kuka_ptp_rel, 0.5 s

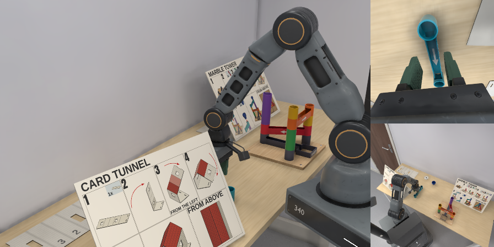R joints 60 27 122 0 31 8, 251 -326 88, 0 0 -100, 92 39 0, 41. Torso joints 522. Base. Camera 1011 681 765, -50 -78 -38, -84 54 0

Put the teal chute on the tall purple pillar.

PTP_REL {A1 0.26, A2 6.33, A3 -2.50, A4 -0.08, A5 -3.83, A6 0.23}
